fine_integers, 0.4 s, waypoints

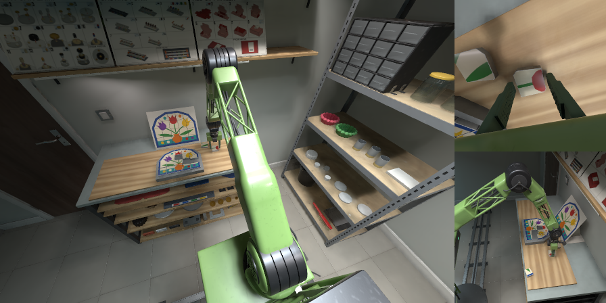R 878 -45 913, 0 0 -100, -19 -98 0, 60. Base. Camera 17 167 1740, 67 -24 -70, -34 -94 0
87793,-4529,91293,31254,-3023,32,5968,0,0,0

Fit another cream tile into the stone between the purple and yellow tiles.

87799,-4531,90941,31255,-3024,32,3968,-1,-1,1
